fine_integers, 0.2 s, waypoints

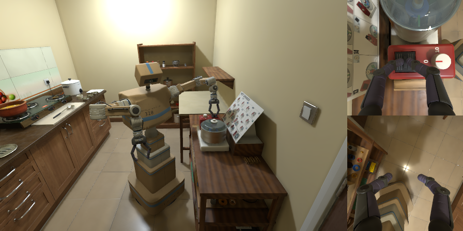R 397 -339 143, 31 -14 -94, -42 -91 0, 57, tips 0 -37 146, 0 37 146. L 417 417 191, 34 -32 -88, -69 -73 0, 2, tips 0 10 145, 0 -9 146. Base. Camera 1148 -728 822, -67 60 -43, 68 73 -4
39697,-33892,14272,29528,-6455,5208,5739,0,-3727,14577,0,3671,14639,41710,41744,19055,26832,-10662,6645,245,0,968,14505,0,-936,14597,0,0,0

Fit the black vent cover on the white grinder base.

39699,-33893,14262,29537,-6463,5193,5747,0,-3786,14577,0,3637,14635,41685,41724,19071,26830,-10665,6630,500,0,1201,14511,0,-1120,14602,-21,17,-1
